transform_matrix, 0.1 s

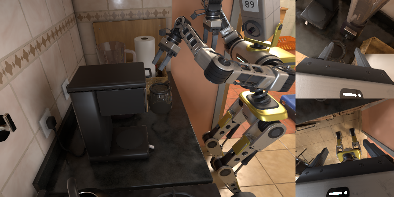R 280 -23 304, 0 0 -100, 0 -100 0, 110. L 540 40 241, 57 17 -80, 32 -95 2, 66. Camera 631 908 610, -3 -84 -54, -100 7 -4
right matrix: 1.000 0.000 0.001 0.280 0.000 -1.000 0.001 -0.023 0.001 -0.001 -1.000 0.304; gripper: 0.110
left matrix: 0.757 0.320 0.570 0.540 0.270 -0.947 0.174 0.040 0.596 0.022 -0.803 0.241; gripper: 0.066

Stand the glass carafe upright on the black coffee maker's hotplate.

right matrix: 1.000 0.000 0.001 0.280 0.000 -1.000 0.002 -0.023 0.001 -0.002 -1.000 0.304
left matrix: 0.694 0.556 0.458 0.513 0.479 -0.831 0.283 0.012 0.538 0.023 -0.843 0.204
